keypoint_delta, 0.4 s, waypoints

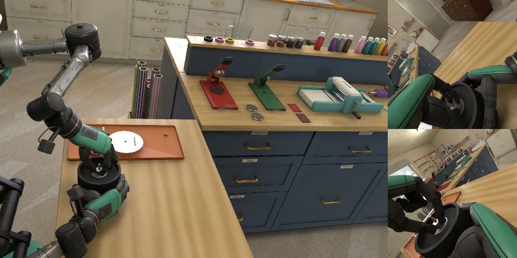R -138 693 690, -42 26 87, 90 -1 44, 96, tips 15 -14 122, 21 111 121, 4 108 125, -13 108 121, -28 102 103. L -141 645 692, 6 99 13, -99 7 -10, 9, tips 15 -34 125, 24 -55 126, 6 -61 124, -10 -43 56, -22 -42 51. Camera 1622, 10 56 82, 98 -17 0

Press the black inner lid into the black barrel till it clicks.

R500500501503500501495501498t500507502i500496501m500493501r500495501l500500500 L500513501508500501491501499t502488497i498506498m500503499r500501500l501500501
